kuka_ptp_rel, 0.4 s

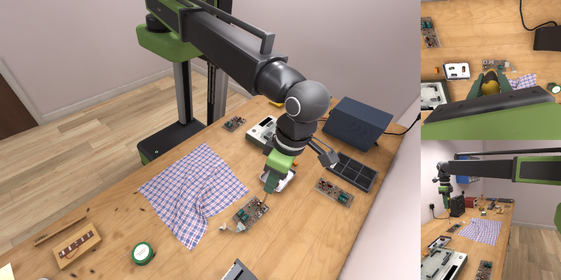R joints -72 360 0 -90 152, 315 839 190, 0 0 -100, 98 18 0, 33. Torso joints 706. Camera 654 931 646, -51 -49 -70, -71 70 3

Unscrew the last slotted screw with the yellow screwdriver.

PTP_REL {A1 -0.12, A2 -0.9, A3 -0.24, A4 -0.11, A5 -43.75}
GRIP(23.1)
